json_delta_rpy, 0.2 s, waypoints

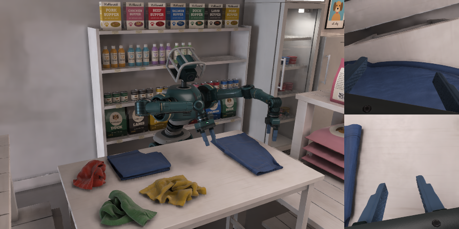R 514 -253 1048, 50 0 -87, 0 -100 -1, 48. L 613 188 1001, 1 1 -100, 75 -66 0, 107. Base. Camera 1505 -1410 1723, -71 63 -33, 66 75 1

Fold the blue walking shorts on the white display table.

{"right": {"position": {"x": 0.4, "y": 0.1, "z": -0.2}, "rotation": {"roll": -0.2, "pitch": -0.4, "yaw": 0.0}}, "left": {"position": {"x": 0.3, "y": 0.1, "z": -0.4}}, "base": {"forward": 2.7, "left": 6.7, "turn_left": -0.9}}
